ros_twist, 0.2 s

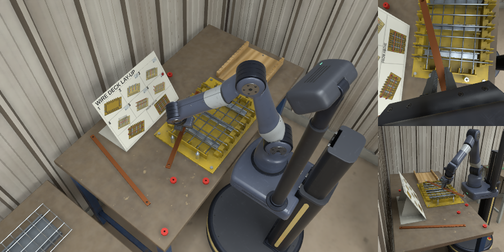R 447 124 1012, 12 -39 -91, -93 -37 3, 20. Base. Camera -95 801 2220, 35 -46 -81, -80 -61 0

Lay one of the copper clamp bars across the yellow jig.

twist: {linear: {x: 0.064, y: -0.271, z: 0.000}, angular: {x: -0.12, y: -0.05, z: -0.56}}
gripper: {position: 0.000}
cmd_vel: {linear: {x: 0.000, y: 0.000}, angular: {z: 0.00}}
